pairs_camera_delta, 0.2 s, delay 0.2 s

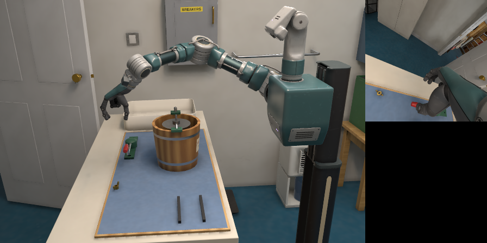R -257 -19 1316, 3 92 38, -98 -5 20, 60, tips 15 9 124, 24 84 125, 7 84 125, -10 41 65, -21 39 59. Base. Camera 729, -3 -93 -37

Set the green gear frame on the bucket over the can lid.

position x=+1 y=+4 z=+28 rotation rx=+0.6 ry=+4.1 rz=+1.8 grip=+13 thumb thumb_x=+0 thumb_y=-7 thumb_z=+0 index index_x=-1 index_y=+7 index_z=+0 middle middle_x=+0 middle_y=+7 middle_z=+0 ring ring_x=+0 ring_y=+0 ring_z=+0 little little_x=+0 little_y=-1 little_z=+0
